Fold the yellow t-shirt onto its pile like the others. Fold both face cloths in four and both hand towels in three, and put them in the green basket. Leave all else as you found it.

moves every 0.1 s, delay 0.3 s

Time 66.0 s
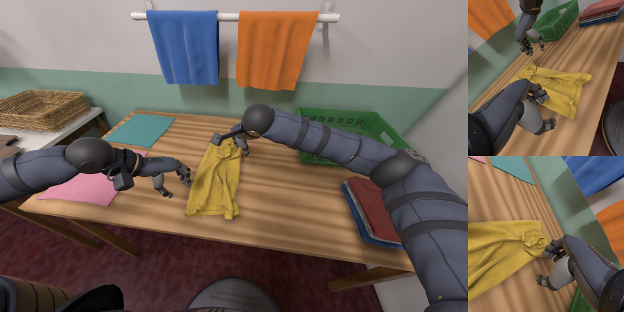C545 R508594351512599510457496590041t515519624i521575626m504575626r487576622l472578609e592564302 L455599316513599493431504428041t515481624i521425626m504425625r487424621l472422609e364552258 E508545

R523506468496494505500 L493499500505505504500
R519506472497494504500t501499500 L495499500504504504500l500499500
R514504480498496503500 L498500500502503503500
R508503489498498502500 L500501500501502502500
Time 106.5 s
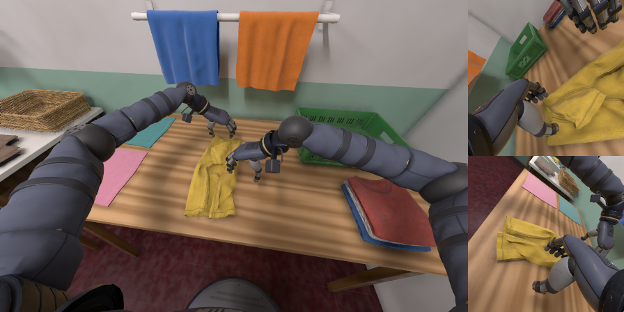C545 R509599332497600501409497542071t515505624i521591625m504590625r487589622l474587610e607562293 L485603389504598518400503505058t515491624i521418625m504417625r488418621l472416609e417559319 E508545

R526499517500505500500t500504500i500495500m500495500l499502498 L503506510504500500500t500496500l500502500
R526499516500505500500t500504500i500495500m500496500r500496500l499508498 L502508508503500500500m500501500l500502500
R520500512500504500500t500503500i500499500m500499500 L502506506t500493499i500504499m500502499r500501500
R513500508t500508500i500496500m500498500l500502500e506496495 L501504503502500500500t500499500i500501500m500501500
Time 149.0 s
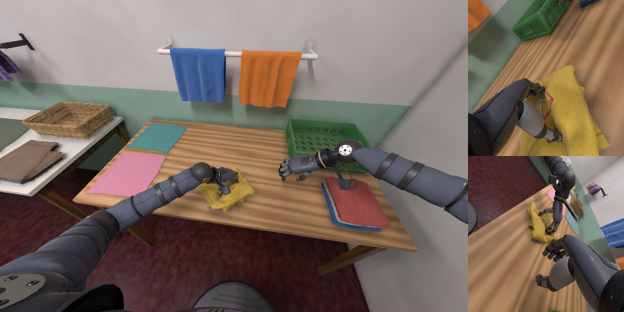C545 R556626347496598522401494509043t515518624i521576625m504576625r487576622l473579609e625566273 L492652352501600502430502428093t516508623i520405627m504394625r487393622l472396602e408608290 E508545

L504502499499512500500i501500500
L504502499499512501500i501499500
L504502499500512501500i501499500
L504502500500511500500i501499499m500498499
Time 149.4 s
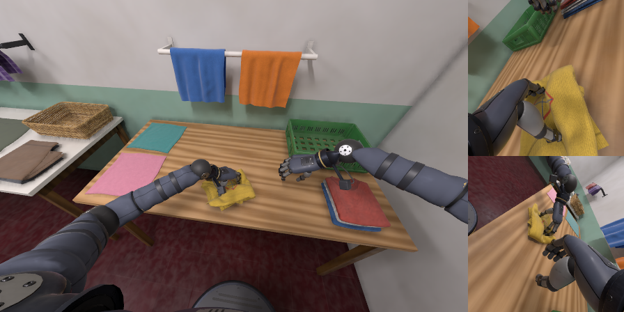C545 R556626347496598522401494509043t515518624i521576625m504576625r487576622l473579609e625566273 L494651352502600501419502442093t516508623i520404627m504394626r487393622l472396602e408606292 E508545

L504502499499511500500i501498499
L504503499499512501500i501495498
L504502499500512501500i502493498m501499500
L504502499499512501500i502491497
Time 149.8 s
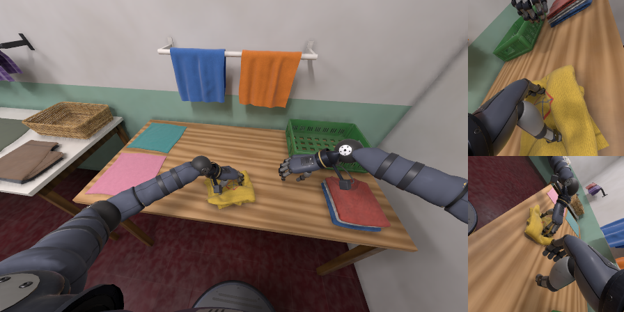C545 R556626347496598522401494509043t515518624i521576625m504576625r487576622l473579609e625566273 L496651352502600501410502456094t515508623i520404627m504393625r487393622l472396602e409604295 E508545

L504502499499512501500i502491497
L504502500500512500500i501491497m500501500
L504502500500512500500i501492497
L504501499500512501500i500492497
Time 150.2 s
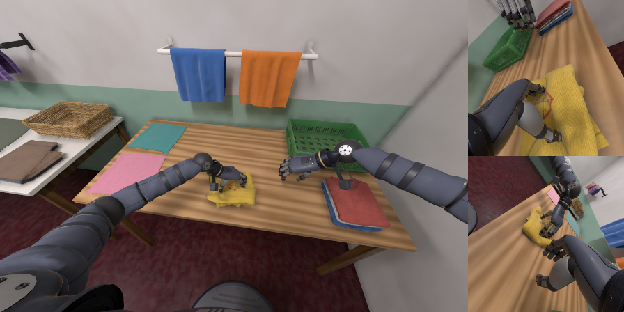C545 R556626347496598522401494509043t515518624i521576625m504576625r487576622l473579609e625566273 L497652352502600500404502473096t516508623i522399626m504392625r487393622l472396602e411602298 E508545

L504501499500512501500
L504502500499512500500m500501501
L505501500499511500500
L504501500500511501500i499501501m501501501
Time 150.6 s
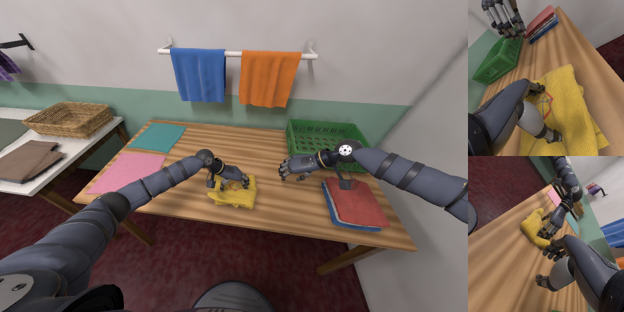C545 R556626347496598522401494509043t515518624i521576625m504576625r487576622l473579609e625566273 L499652352502600500400502491096t516508623i522393624m504393625r487393622l472396602e414601300 E508545

L504502499500512501500i499502501
L504502499500512500500i500503501
L504502499500512500500
L504502499500512501500
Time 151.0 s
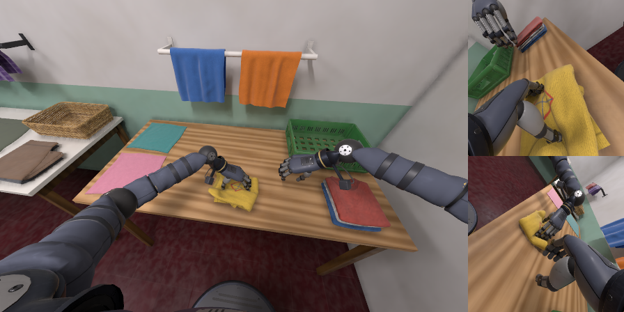C545 R556626347496598522401494509043t515518624i521576625m504576625r487576622l473579609e625566273 L501652352502600500400502508096t516508623i521393624m504394625r487393622l472396602e419601303 E508545

L504502500500512501500m501500500
L504502500500512501500
L504502499499512501500
L504502499499512501500
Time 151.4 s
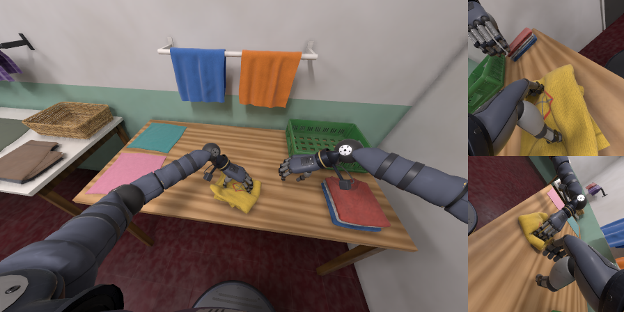C545 R556626347496598522401494509043t515518624i521576625m504576625r487576622l473579609e625566273 L502652352502600500403502525096t516508623i521394624m504394626r487393622l472396602e424600306 E508545

L503502499500511501500
L503502499500511501500
L504502499500512501500
L504502500500512501500
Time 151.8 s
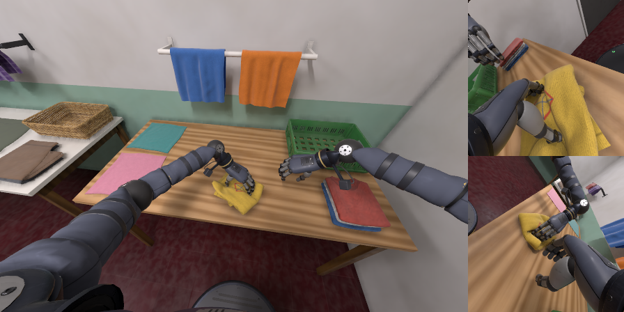C545 R556626347496598522401494509043t515518624i521576625m504576625r487576622l473579609e625566273 L504652351502600499409502541096t516508623i521394624m504394625r487393622l472396602e429598308 E508545

L504502500500512500500m501499500
L504502499500512500500
L503502499500508501500
Lm500499500
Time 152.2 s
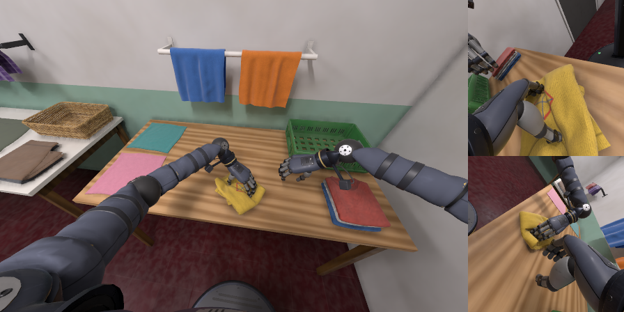C545 R556626347496598522401494509043t515518624i521576625m504576625r487576622l473579609e625566273 L505652352502600499418503556096t516508623i521394624m504394625r487393622l472396602e435596311 E508545

hold
hold
hold
hold
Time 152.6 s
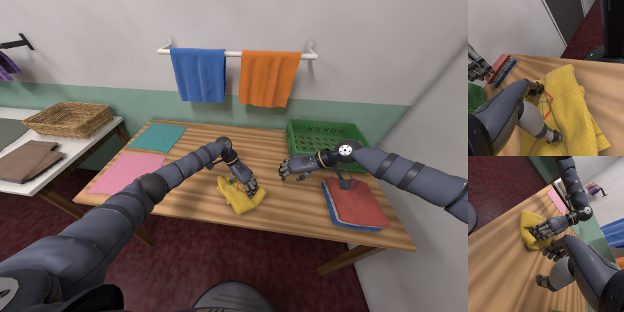C545 R556626347496598522401494509043t515518624i521576625m504576625r487576622l473579609e625566273 L506652351502600498422502562096t516508623i521394624m504394625r487393622l472396602e438595312 E508545

Li499500500m500498500
hold
hold
hold
hold
hold
hold
Lt499499500
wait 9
Lm500499499
hold
Lm500499500
Li501501500
hold
hold
Lt499499500
hold
hold
hold
Li500501500
Li500502500
Li500504501m501499501
Li499505502
Li499506502
Li499507502
Lm500499500
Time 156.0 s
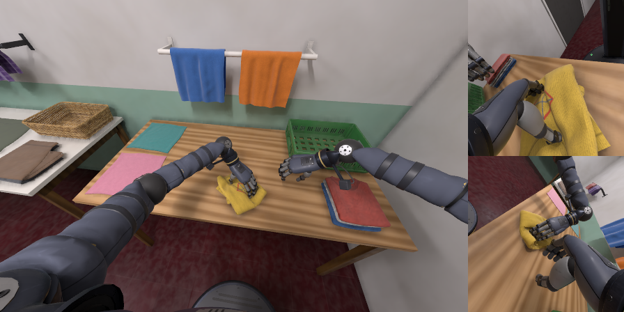C545 R556626347496598522401494509043t515518624i521576625m504576625r487576622l473579609e625566273 L506652351502600498422502562096t515508623i521397624m504394626r487393622l472396602e438595312 E508545

Li500506501
Li500505501
Li500505501
Lm500498499
Li501505501
Li501505501
Li501506501
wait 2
Lm499498500
hold
Lm499497500
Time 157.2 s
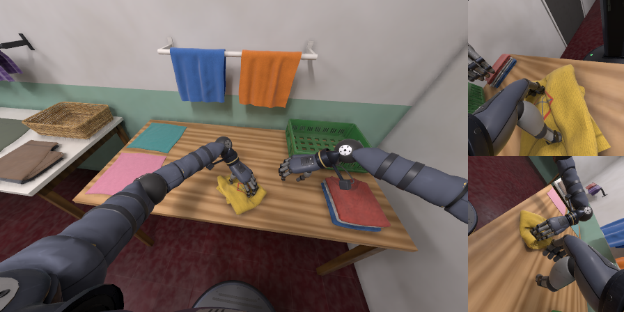C545 R556626347496598522401493509043t515518624i521576625m504576625r487576622l473579609e625566273 L506652351502600498422503562094t515508623i521403626m504394625r487393622l472396602e438595312 E508545

Lt500499500i500505501
Lt500499501
hold
Lt500499500
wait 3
Lt501499501
hold
R499501501i500501500m500501500r500501500 L499499500t500498501i500506502m500498500r500501500
R497501502500498500500 L499491500t500499500
R495501504499496500500t500499500i500501500m500501500r500501500l500501500 L499482501t500498500i500507501m500501499r500502500l500501501
R492501506499494501500 L499474501t500501500i500503500
R491502508500493501500t500499500i500501500m500501500r500501500 L498472500500497500500t499500501i500493499m500506500r500504500l500503502
